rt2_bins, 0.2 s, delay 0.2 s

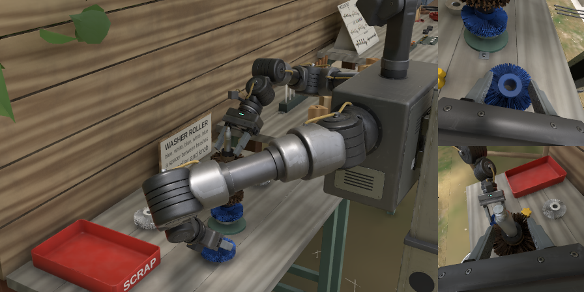R 476 78 258, 6 76 -65, 100 -8 0, 60. L 406 228 47, -7 -76 -64, -100 8 0, 66. Camera -326 1299 914, 51 -76 -41, -83 -56 0

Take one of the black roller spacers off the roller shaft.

0 128 128 128 128 128 128 210 128 128 128 128 128 128 102
